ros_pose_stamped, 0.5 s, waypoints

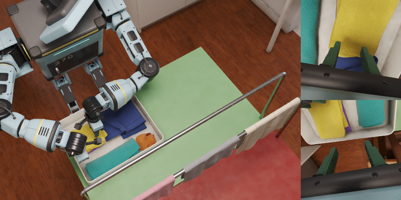R 532 -186 983, -25 -6 -97, 97 -1 -25, 59. L 422 -82 884, 0 -18 -98, -100 0 0, 44. Base. Camera 1169 -129 2372, -44 21 -87, 50 86 -4
right_pose: {position: {x: 0.5315, y: -0.1856, z: 0.9832}, orientation: {x: -0.701, y: -0.701, z: 0.114, w: 0.067}}
right_gripper: {position: 0.0587}
left_pose: {position: {x: 0.4222, y: -0.0818, z: 0.8837}, orientation: {x: 0.704, y: -0.704, z: 0.063, w: 0.061}}
left_gripper: {position: 0.0445}
base: {forward: 0.0000, left: 0.0000, turn_left: 0.000}

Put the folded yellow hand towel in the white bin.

right_pose: {position: {x: 0.5316, y: -0.1859, z: 0.9834}, orientation: {x: -0.702, y: -0.700, z: 0.112, w: 0.066}}
left_pose: {position: {x: 0.4334, y: -0.0917, z: 0.8559}, orientation: {x: 0.701, y: -0.707, z: 0.067, w: 0.065}}
left_gripper: {position: 0.0282}
base: {forward: 0.0003, left: 0.0004, turn_left: 0.000}
